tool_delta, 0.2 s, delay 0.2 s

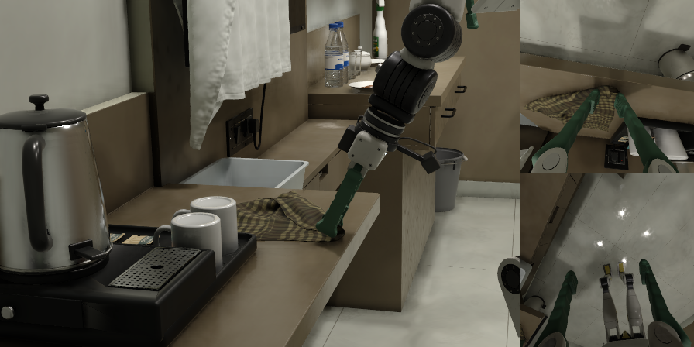R 469 172 2180, 0 100 0, 88 0 47, 124. L 101 404 1316, -44 89 13, -29 0 -96, 31. Camera 1182, -1 24 97, 100 3 0

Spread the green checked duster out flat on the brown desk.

L499499480501503500505
